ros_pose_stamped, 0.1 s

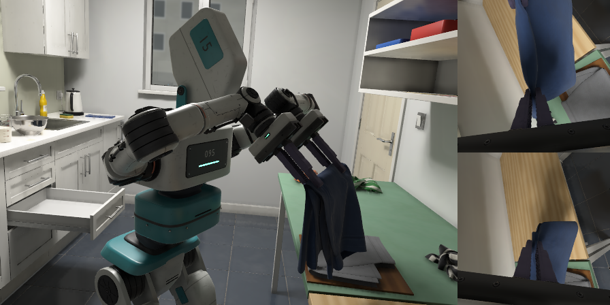R 511 -89 1128, 77 0 -64, -64 0 -77, 10. L 509 94 1128, 77 0 -64, -64 0 -77, 9. Base. Camera 782 -861 1353, -54 82 -20, 83 56 7
right_pose: {position: {x: 0.5109, y: -0.0890, z: 1.1276}, orientation: {x: -0.642, y: 0.640, z: -0.298, w: 0.299}}
right_gripper: {position: 0.0096}
left_pose: {position: {x: 0.5087, y: 0.0937, z: 1.1280}, orientation: {x: -0.641, y: 0.641, z: -0.298, w: 0.299}}
left_gripper: {position: 0.0091}
base: {forward: 0.0000, left: 0.0000, turn_left: 0.000}

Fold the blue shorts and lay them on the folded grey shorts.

right_pose: {position: {x: 0.5104, y: -0.0892, z: 1.1280}, orientation: {x: -0.642, y: 0.639, z: -0.298, w: 0.300}}
right_gripper: {position: 0.0051}
left_pose: {position: {x: 0.5083, y: 0.0936, z: 1.1287}, orientation: {x: -0.642, y: 0.639, z: -0.298, w: 0.300}}
left_gripper: {position: 0.0054}
base: {forward: 0.0000, left: 0.0000, turn_left: 0.112}
